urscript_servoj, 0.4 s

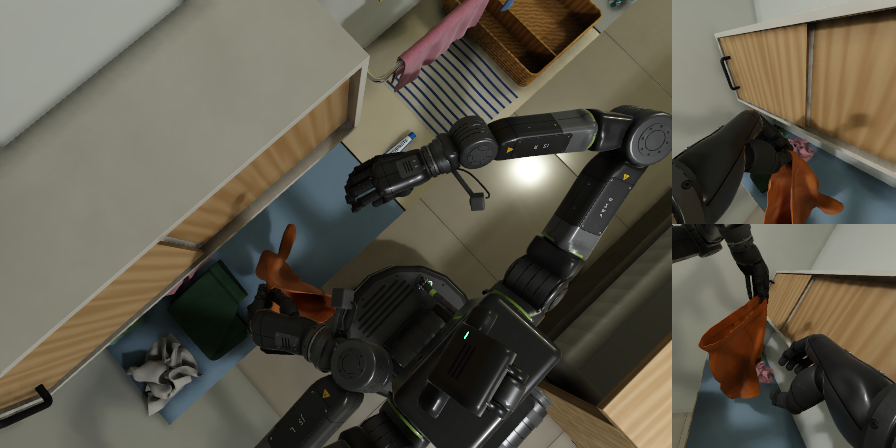R joints 159 62 -127 122 -26 25 154, 410 -90 343, 15 56 -81, 44 70 56, 39, tips 15 20 124, 21 74 125, 4 74 125, -13 75 122, -28 77 109. L joints 153 38 -87 120 86 -111 134, 418 152 424, 55 -19 -81, -57 -80 -20, 0, tips 15 -42 124, 21 -53 127, 4 -47 125, -12 -47 122, -28 -49 110. Torso joints 186. Base. Camera 354 55 1179, 8 -9 -99, -71 -70 0
servoj([2.7832, 1.0850, -2.2181, 2.1365, -0.4609, 0.4378, 2.6862]) # right
rq_move(151) # right
set_thumb([0.015, 0.020, 0.124]) # right
set_index([0.021, 0.074, 0.125]) # right
set_middle([0.004, 0.074, 0.125]) # right
set_ring([-0.013, 0.075, 0.122]) # right
set_little([-0.028, 0.077, 0.109]) # right
servoj([2.6627, 0.6719, -1.5187, 2.0989, 1.4983, -1.9389, 2.3301]) # left
rq_move(255) # left
set_thumb([0.015, -0.042, 0.124]) # left
set_index([0.021, -0.053, 0.127]) # left
set_middle([0.004, -0.047, 0.125]) # left
set_ring([-0.012, -0.047, 0.122]) # left
set_little([-0.028, -0.049, 0.110]) # left
set_torso([0.186])
set_base([0.000, 0.000, 0.0000])

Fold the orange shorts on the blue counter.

rq_move(150) # right
set_thumb([0.019, -0.074, 0.108]) # left
set_index([0.019, -0.032, 0.117]) # left
set_middle([0.005, -0.038, 0.121]) # left
set_base([0.000, 0.000, -0.0003])
